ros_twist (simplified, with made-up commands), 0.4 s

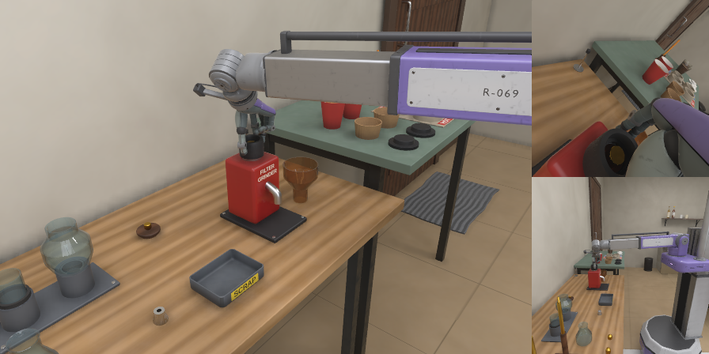R 761 -102 207, 0 1 -100, 6 -100 -1, 66, tips 14 7 122, 24 88 123, 6 87 123, -9 32 78, -18 32 70. Base. Camera 241 734 620, 45 -77 -46, -87 -49 -3

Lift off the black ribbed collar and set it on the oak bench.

twist: {linear: {x: 0.003, y: -0.001, z: 0.001}, angular: {x: -0.02, y: 0.00, z: -1.66}}
gripper: {position: 0.040}
thumb: {thumb_x: 0.001, thumb_y: 0.028, thumb_z: 0.000}
index: {index_x: 0.000, index_y: -0.021, index_z: 0.000}
middle: {middle_x: 0.000, middle_y: -0.015, middle_z: 0.000}
ring: {ring_x: 0.000, ring_y: 0.000, ring_z: 0.000}
little: {little_x: 0.000, little_y: 0.000, little_z: 0.000}
cmd_vel: {linear: {x: 0.000, y: 0.000}, angular: {z: 0.000}}
